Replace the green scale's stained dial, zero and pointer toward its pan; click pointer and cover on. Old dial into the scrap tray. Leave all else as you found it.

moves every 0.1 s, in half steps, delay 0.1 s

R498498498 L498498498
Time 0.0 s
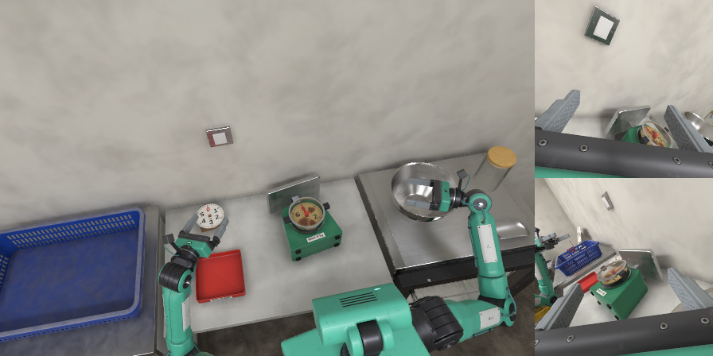C553 R600766433405506532532526591110e665823347 L434746402537508592590472466110e404826314

R498496498 L498496498
R500488498e500490502 L501490496e502492500
R501480496e500480500 L501480496e502482500
R501470496e500472500 L501470496e502472500
R499462496e500464502 L498462498e500464500
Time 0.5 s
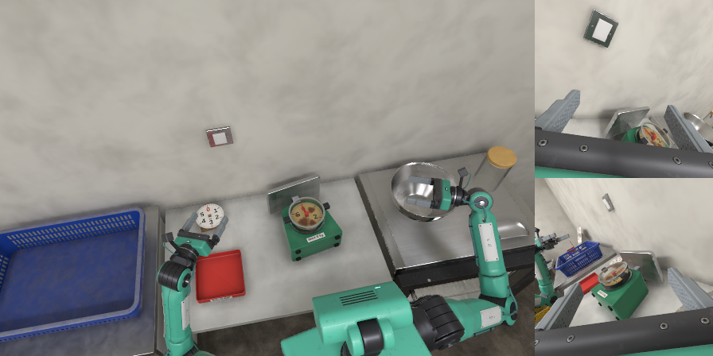C553 R600763433405506532532527591110e665821347 L434743402537508592590472466110e404824314

R498454498e501456504 L498454498e500458502
R498448498e503452505 L498448498e497452506
R500450498e503452505 L500450498e497454504
R500452498e501454504 L500454498e500456502
R498456498e500456502 L499456496e502458500
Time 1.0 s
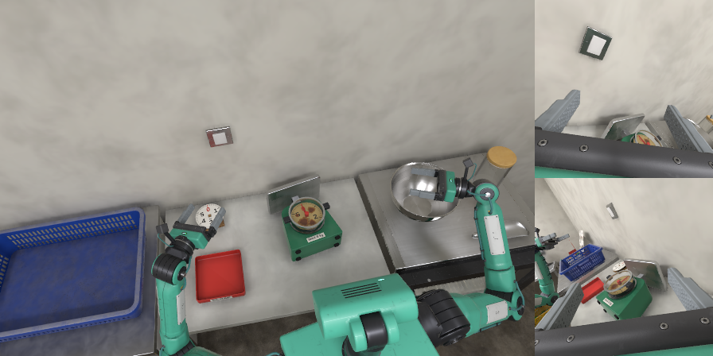C553 R600751433405506532532527591110e665810347 L434731403538508592590472466110e403812315

R499456496e500458500 L499456496e502460500
R499456496e500458502 L499456496e500460500
R500458498e500458502 L500460498e500460500
R500456498e500458502 L498458498e500460500
R498458498e500458502 L498458498e502460500
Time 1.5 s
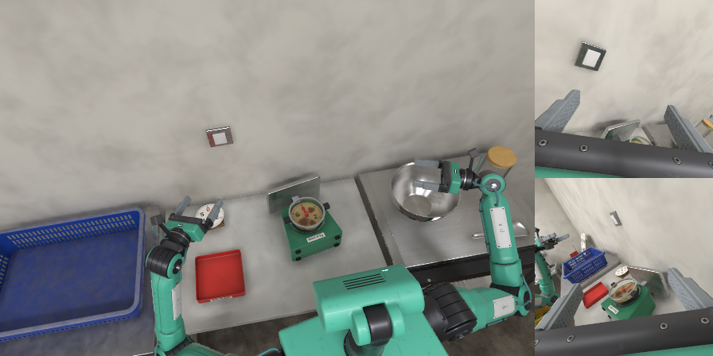C553 R600740433405506532532527591110e665798347 L434719403538508592590472466110e403800315

R499456496e500456502 L499456496e502458500
R499454496e500456502 L501456496e500458500
R501456496e500456502 L501456496e502458500
R500456498e500456502 L498456498e502458500
R498454498e500456502 L498456498e502458500
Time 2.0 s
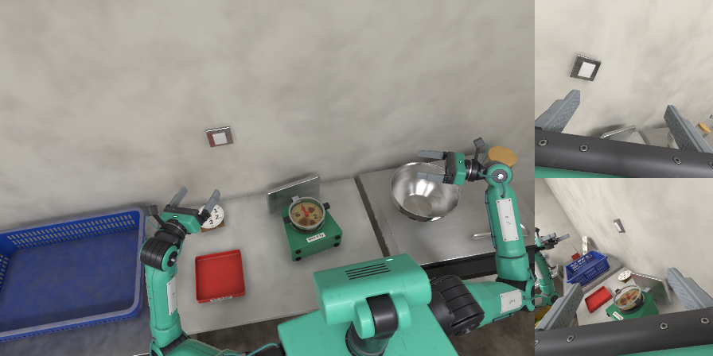C553 R600728433405506531532527591110e665787347 L434708402538508592590472466110e403789315

R498454498e502456502 L498454498e500458500
R499456496e502456502 L499456496e500458500
R501458496e500458502 L499458496e500460500
R499458496e500458502 L501458496e502460500
R498458498e500458502 L500458498e502460500
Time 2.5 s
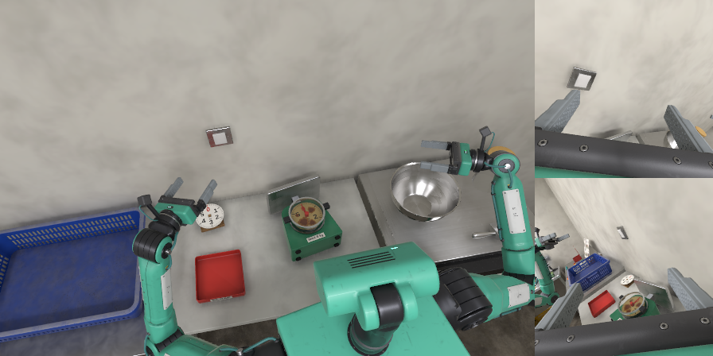C553 R600717433405506531532527591110e665776347 L434696402537508592590472466110e403778315

R498456498e500456502 L498456498e502460500
R500452498e500454502 L498454498e502456500
R501454496e500454502 L499456496e502458500
R499460496e500460500 L501460496e502462498
R499468496e496464497 L501468496e505468495
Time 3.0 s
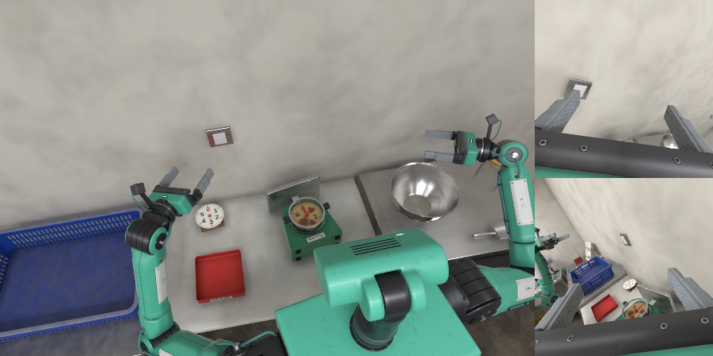C553 R600705433405506532532527591110e665764347 L434685403537508592590472466110e403766315

R498476498e496472497 L499476496e505476495
R500486498 L499486496e502488498
hold
hold
hold
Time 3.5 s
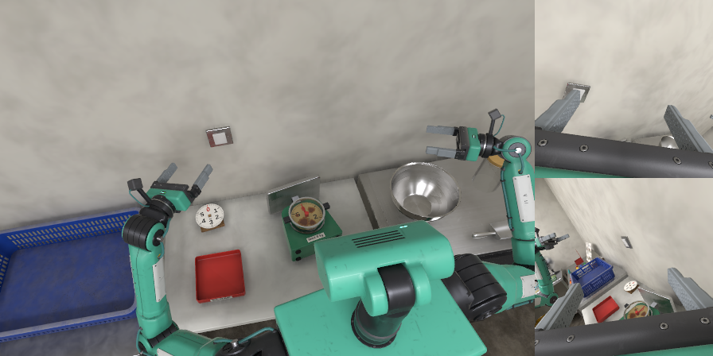C553 R600702433405506532532527591110e665759347 L434681402538508592590472466110e404761314

R499496496
hold
B498497497
B491487488
B482475477
B476468470
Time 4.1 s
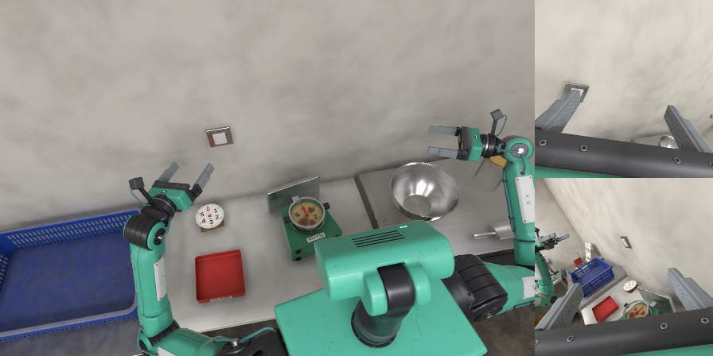C553 R603701432406507533534526590110e668759344 L436682404539508592589471465110e406761316

B476468470
B483476478
hold
hold
hold
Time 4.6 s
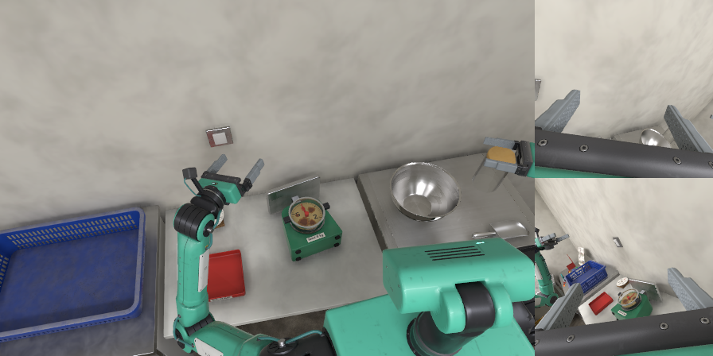C553 R636702419409505541541527587110e689758328 L468679405546508588586473457110e425761321

hold
hold
hold
hold
hold
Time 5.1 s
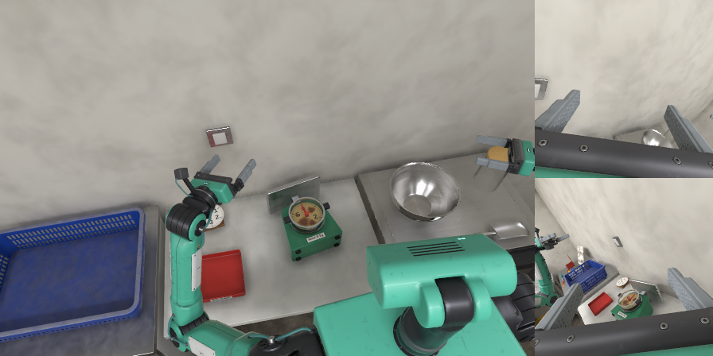C553 R632701420409506541541527587110e688759328 L464681406546508588586472457110e424761321

hold
hold
E503502
E522513
E551532
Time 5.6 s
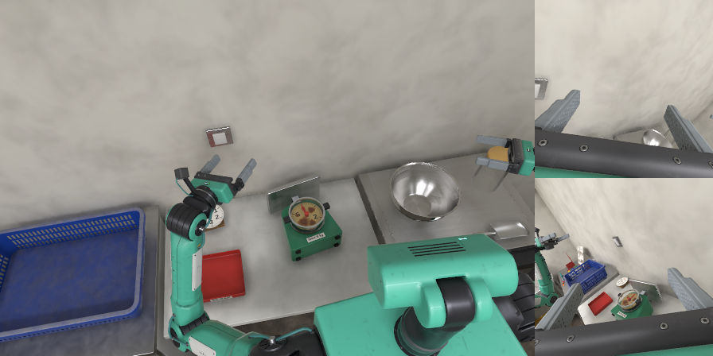C553 R631701421409506541541526587110e688758328 L463681406546508588586471457110e424761321

E580549
R498498498 E594558
E585552
E557535
hold
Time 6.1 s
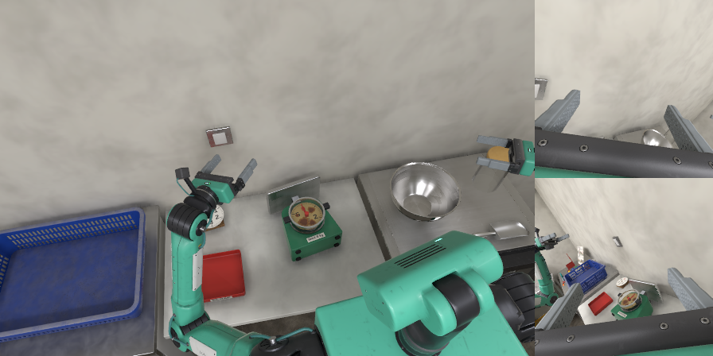C553 R632701421409506541541527587110e688758328 L464681406546508588586472457110e424761321

hold
hold
hold
hold
hold
R476518501498500492473 L511524502497506508460
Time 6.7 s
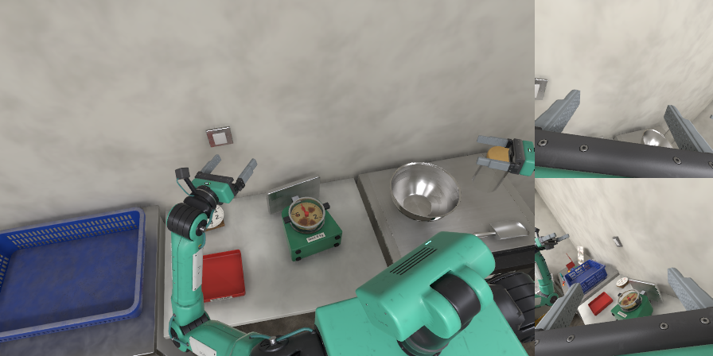C553 R632701421409506541541527587110e688758328 L464681406546508588586472457110e424761321

R452540505496500483500 L521554508493514515460
R433556510493500477500 L528578512490520520462
R419566513490502470500 L531592515488522523500
R414572513491502469500 L534600517489524526500e504512486
R414574513491502469500 L536600518488526528500e504508493
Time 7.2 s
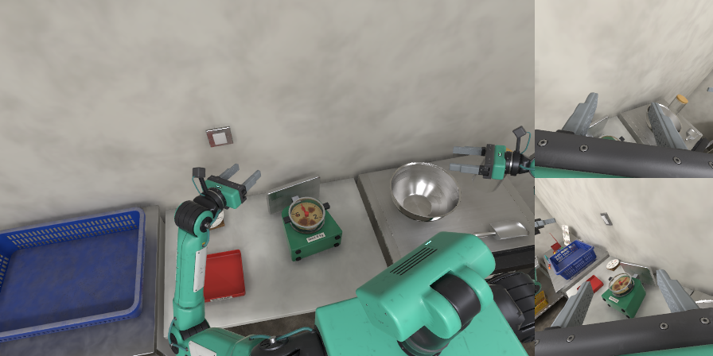C553 R616715424412526540546524586083e691753329 L471699410557523579582482446066e424763317

R416574514490502470500 L537600516486526527500e503504499
R419574513491502469500e509446562 L535600515486524527500e502500501
R419574513490502468500e489468575 L534600514488524528500e503500507
R419572513490502468500e465496587 L533600516488526528500e504498512
R419572513491500469500 L531600515488526528500e507498519
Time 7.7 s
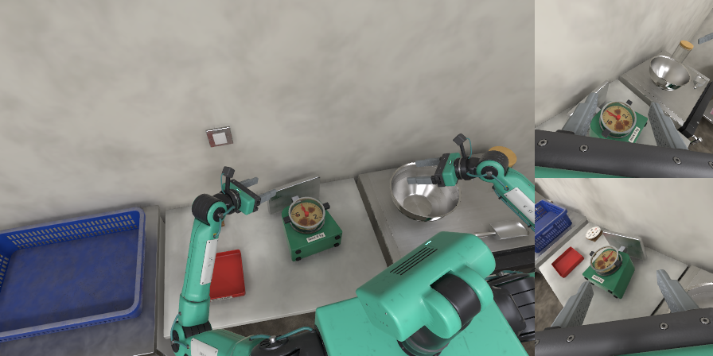C553 R593735428424554537553518583083e695741342 L481726415565546561571494429066e425764316

R416570514491500469500 L531598515489524526500
R417570512491502469500 L531596515489524526500
R419570513491502469500 L531598515486524527500
R420568512491502469500 L531598515486524527500
R419568513491502469500 L531598515488524528500e527496540
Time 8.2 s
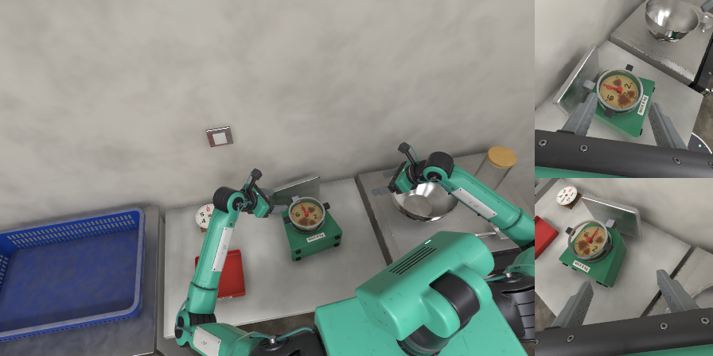C553 R571755433443576531557509581083e676749365 L489754419562568538553500415066e428763322

R420570512490500470500 L530596516488526528500e530498542
R423566511490500470500 L528592515489524526500e530496542
R438552509492502474500 L521574511492520521500
R454536507494502482500 L516554505492514516500
R478518501498500492500 L509526501496506510500
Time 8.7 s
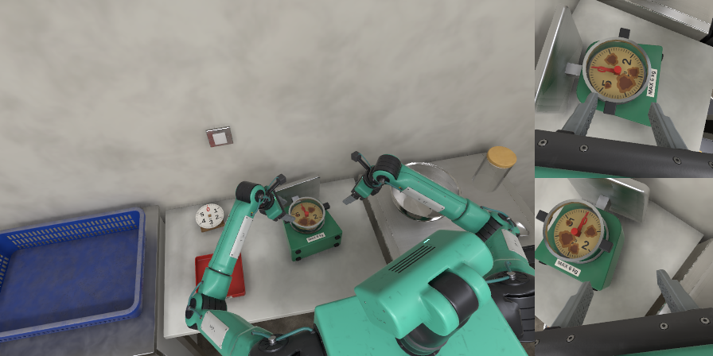C553 R552773437465591524559501581083e650754381 L496778424552584518533500406066e434762332

R495504497 L506506499
L502498497
R501498498500500500500
hold
L497502501500500500480
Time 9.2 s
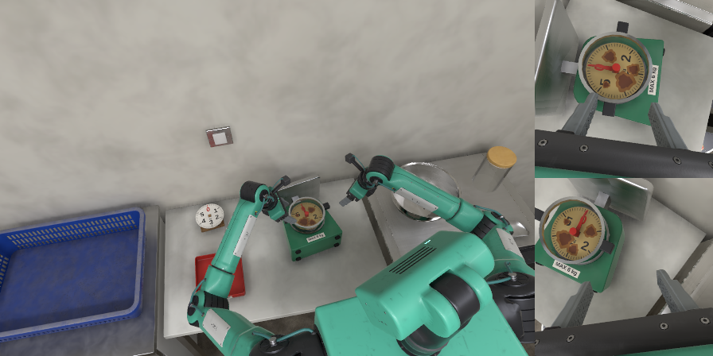C553 R550774437467591524559500581083e646754383 L497780424549585517532500405066e436762333

L492524505497500508500
L486548510495500516500
L484568514494498517500
L484574514494498517500
L490564508e518510504
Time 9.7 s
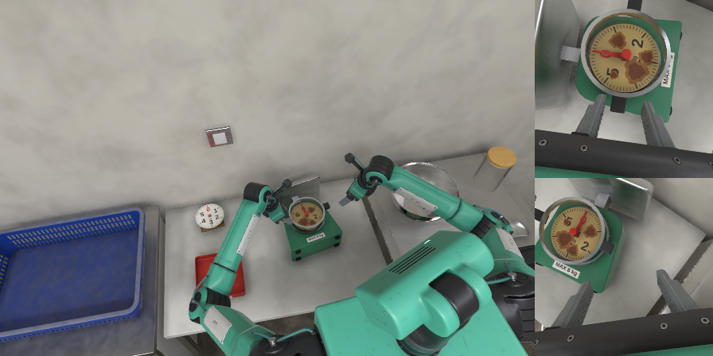C553 R550774437467591524559500581083e646754383 L494792427540590513533499406046e437762335

L496546500500500504500e515514498
L500524496
hold
L501498498
L499498497500500500460
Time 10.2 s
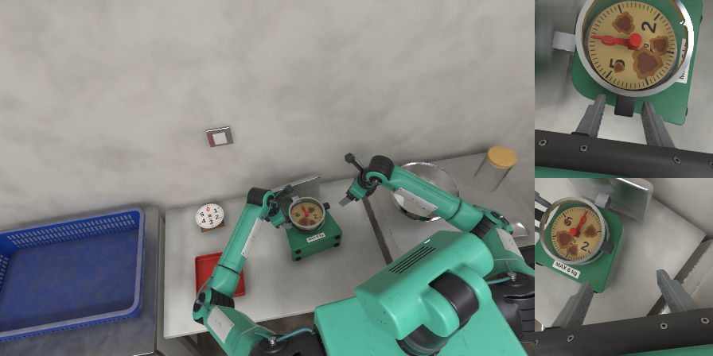C553 R550774437467591524559500581083e646754383 L494800427537592513533500405046e439764335

L499498497500500500460
L499498497500500500460
hold
hold
L501490498
L501482498
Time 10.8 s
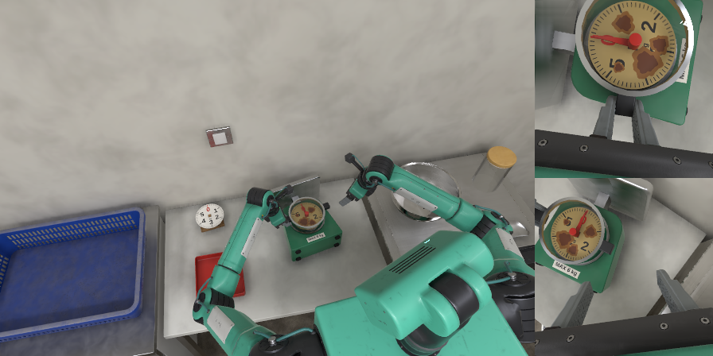C553 R550774437467591524559500581083e646754383 L493800427537592512533500405021e439764335

L501474498
L501476498
hold
L498494499
hold
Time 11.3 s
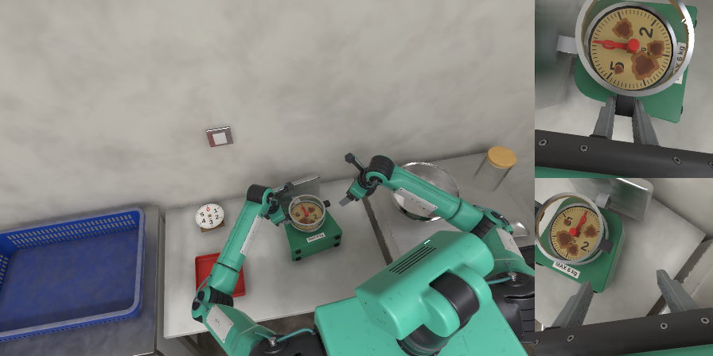C553 R550774437467591524559500581083e646754383 L494796427537592512533500405021e439763336

hold
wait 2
L502496497
L503496495
hold
hold
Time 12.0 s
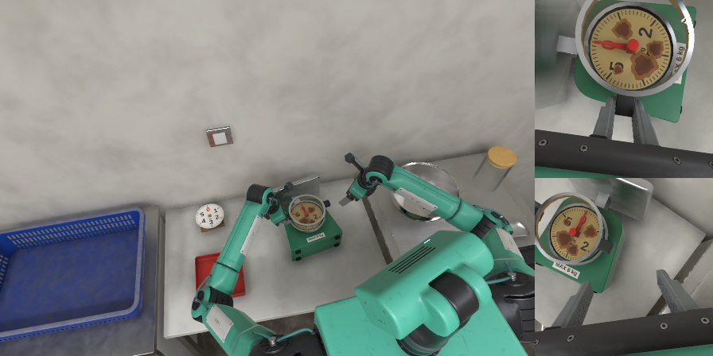C553 R550774437467591524559500581083e646754383 L494796427537592512533500405021e438762336

hold
L499470497
L497444493
L490432475501496498500
L479442450500490500500
L466466425500486500500e458510443
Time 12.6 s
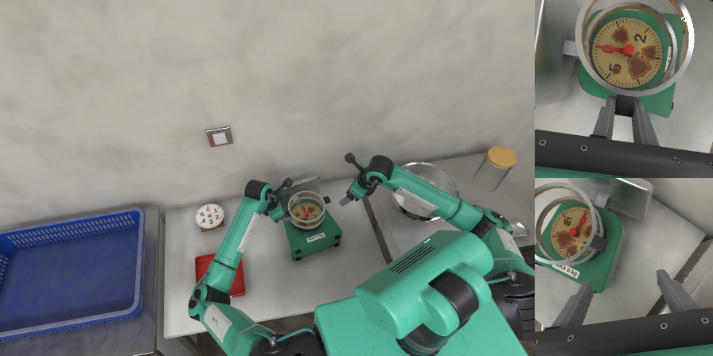C553 R550774437467591524559500581083e646754383 L493787425537592513534500406021e436760336

L458492408499484497500e454518419
L455506402499484497500e450514406
L455508402500482500500e450506403
L455508402500482500500e452500399
L456508400498482499500
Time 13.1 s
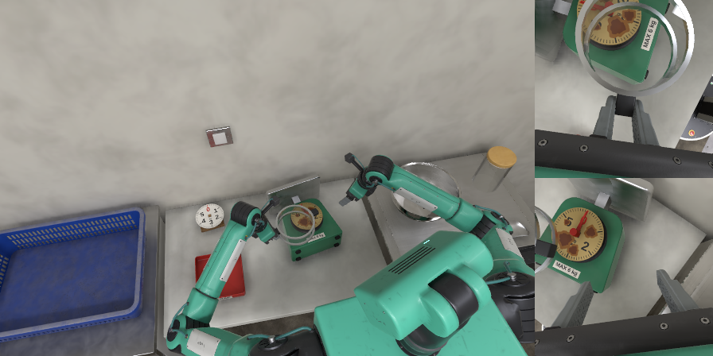C553 R550774437467591524559500581083e646754383 L482784403534592519548501412021e422763314

L455508402498482499500
L457512403498484499500
L459526406498484499500
L463544416500486500500
L472568438500488500500e492484415
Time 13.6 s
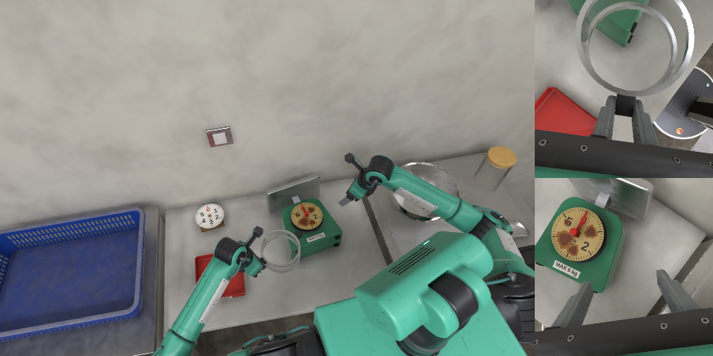C553 R550774437467591524559500581083e646754383 L470788377531592524561500421021e409757284

R498498499 L483588459500492500500
R479502499500496500500 L494600480
R454508498500492500500 L500602493
R428510498500486500500 L501590498
R411512496500484500500 L501574498
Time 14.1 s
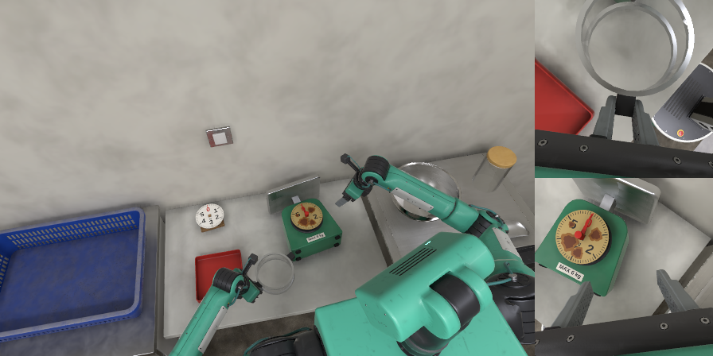C553 R545775437467591523557500582083e642754385 L465811368530592526566500425021e411757269

R404514495502482501500 L501552498
R406522491502482501500 L501534498
R415532489500482500500e425512503 L501516498
R426544487499484502500e434516497 L502504497500500500525
R448546484501486503500 L504498498
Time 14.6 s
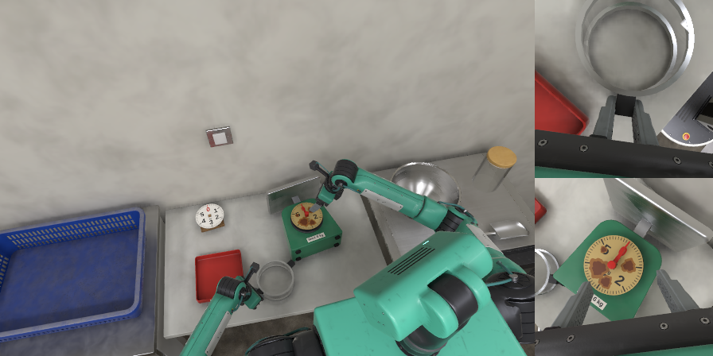C553 R520781436464592517543500590083e622755389 L465825368530592526566500425021e414762268

R470536488502490501500
R488518493
R498504496
hold
hold
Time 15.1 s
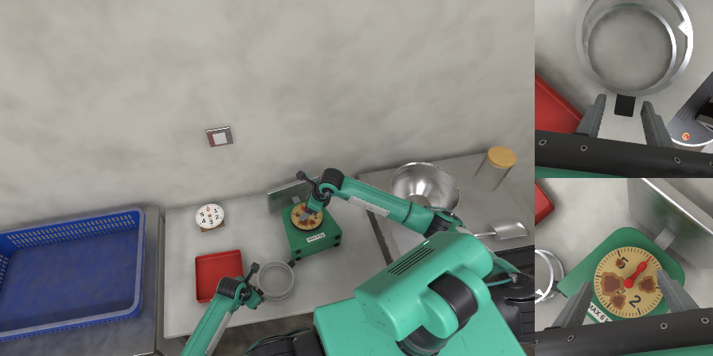C553 R511789434462591515536500593083e616758388 L465825368530592526566500425046e415762268

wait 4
R507496497 L503498499
hold
hold
hold
R506524501500500500460 L503470499
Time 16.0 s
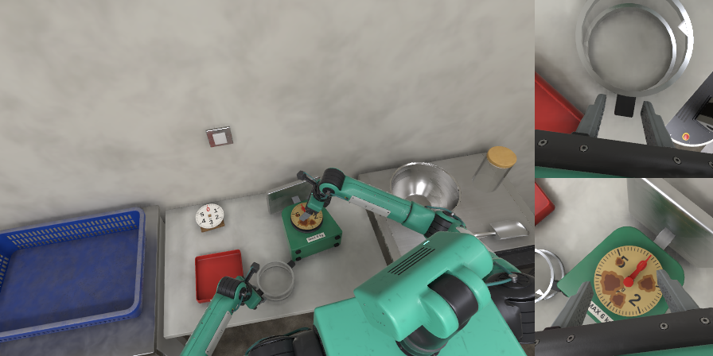C553 R512789434462591515536500593083e616758388 L465825368530592525566500425046e415762268

R507548504499500502460 L503440502
R508554503499500502460 L506420513496494495500
R504544500500500500480 L509418527491490488500
R503524499 L515436544487486480500
R501508498502500501467 L517458555484480476500e524534560
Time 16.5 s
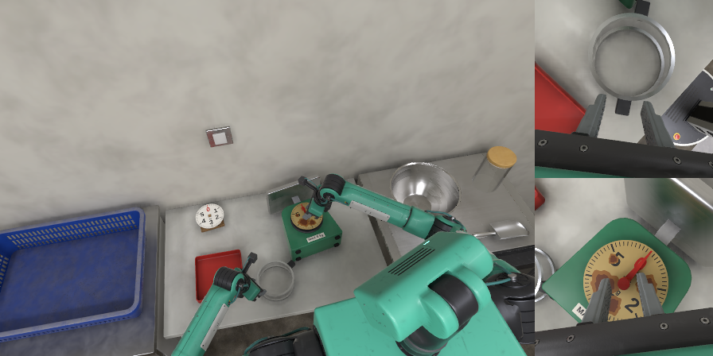C553 R513799435462591514536501593034e617761385 L466811371533591524569495427046e412759272

L519470561483478475500
R504498498 L521470560483480475500
L520468562484480473500
L519470561484478473500
L518470558483478475500
